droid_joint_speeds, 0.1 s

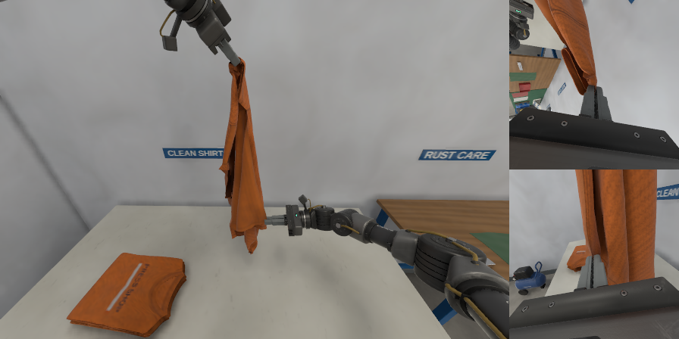R joints 66 28 -88 67 -11 46 -124, 631 -29 346, 2 99 -12, 100 -2 5, 2. L joints 143 11 -111 56 -54 33 82, 679 75 869, 66 -44 -61, 75 41 51, 3. Torso joints 932. Base. Head 2 30. Camera 141 4 853, 86 3 -50, 3 -100 0

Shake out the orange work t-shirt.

[0.03, 0.40, 0.08, 0.54, 0.03, -0.54, 0.02, 1.00, -0.01, -0.01, -0.04, 0.01, 0.06, -0.06, -0.10, 0.97, 0.000, 0.000, 0.000, 0.00, 0.00, 0.00]
